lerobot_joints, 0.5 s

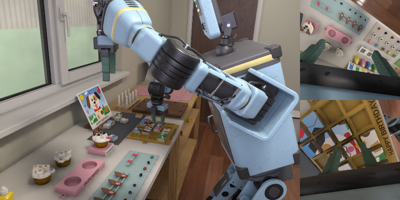R joints 76 70 -74 132 71 -94 5, 325 -328 51, -8 -13 -99, -83 56 0, 46. L joints 138 32 -82 78 109 -115 52, 504 203 437, 0 0 -100, 0 100 0, 110. Torso joints 453. Base. Camera 365 1017 605, 1 -95 -30, -100 -1 2
{"right_j1.pos": 76.4, "right_j2.pos": 69.9, "right_j3.pos": -73.9, "right_j4.pos": 131.7, "right_j5.pos": 71.0, "right_j6.pos": -94.0, "right_j7.pos": 4.7, "right_grip.pos": 42, "left_j1.pos": 137.5, "left_j2.pos": 31.5, "left_j3.pos": -81.9, "left_j4.pos": 77.6, "left_j5.pos": 109.1, "left_j6.pos": -115.5, "left_j7.pos": 52.1, "left_grip.pos": 100, "t1.pos": 453.1, "forward.pos": 0.0, "left.pos": 0.0, "turn_left.pos": 0.0}

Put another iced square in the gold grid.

{"right_j1.pos": 79.0, "right_j2.pos": 66.7, "right_j3.pos": -68.9, "right_j4.pos": 104.9, "right_j5.pos": 77.1, "right_j6.pos": -89.1, "right_j7.pos": 21.1, "right_grip.pos": 42, "left_j1.pos": 137.5, "left_j2.pos": 31.5, "left_j3.pos": -81.9, "left_j4.pos": 77.6, "left_j5.pos": 109.1, "left_j6.pos": -115.4, "left_j7.pos": 52.1, "left_grip.pos": 100, "t1.pos": 453.4, "forward.pos": 0.0, "left.pos": 0.0, "turn_left.pos": 0.0}
